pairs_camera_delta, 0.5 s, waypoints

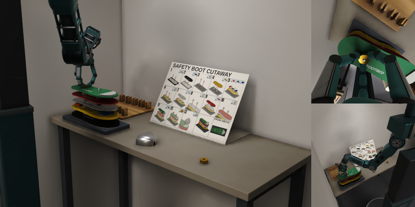R -328 -87 1897, -1 96 27, 71 20 -68, 21, tips 0 -17 151, 18 10 152, -17 10 151. Base. Camera 662, 0 -96 -27

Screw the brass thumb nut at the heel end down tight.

position x=+2 y=+1 z=+0 rotation rx=-0.1 ry=+30.5 rz=+8.5 grip=-15 thumb thumb_x=+0 thumb_y=+27 thumb_z=-17 index index_x=-36 index_y=-20 index_z=-28 middle middle_x=+34 middle_y=-20 middle_z=-27 | base forward=+0 left=+0 turn_left=+0.0
